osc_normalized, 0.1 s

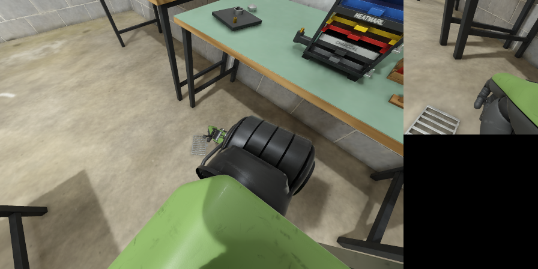R 370 -457 163, 21 15 -97, 59 -81 0, 29, tips 16 17 107, 16 78 108, 7 43 74, -10 40 66. Base. Head -50 60. Camera 93 -52 1026, 32 -39 -86, -77 -64 0

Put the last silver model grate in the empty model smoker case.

[0.000, 0.001, -0.057, 0.000, 0.000, 0.000, 0.40, 0.000, 0.000, 0.000, 0.000, 0.000, 0.000, 0.000, 0.000, 0.000, 0.000, 0.000, 0.000, 0.000, 0.000, 0.000, 0.000, 0.000]
